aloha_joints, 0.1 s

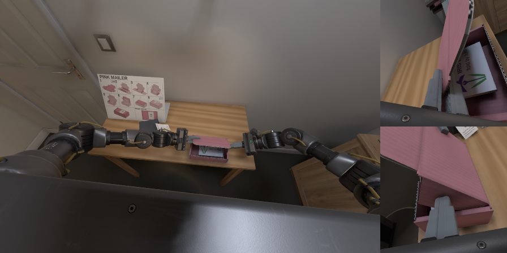R joints 37 46 -64 84 -47 25 21, 446 -182 888, -2 87 -50, 100 2 0, 0. L joints 46 33 -98 95 3 3 -1, 460 1 906, 26 -90 -36, -72 7 -69, 7. Torso joints 876. Base. Head 6 57. Camera 119 8 1559, 54 6 -84, 10 -99 0
[0.806, 0.582, -1.703, 1.654, 0.048, 0.049, -0.012, 0.06, 0.640, 0.803, -1.123, 1.471, -0.817, 0.433, 0.361, 0.00, 0.876, 0.000, 0.000, 0.000, 0.103, 0.995]

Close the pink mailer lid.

[0.768, 0.576, -1.716, 1.655, 0.118, 0.028, -0.140, 0.00, 0.631, 0.792, -1.131, 1.453, -0.809, 0.433, 0.344, 0.00, 0.876, 0.000, 0.000, 0.000, 0.100, 0.994]
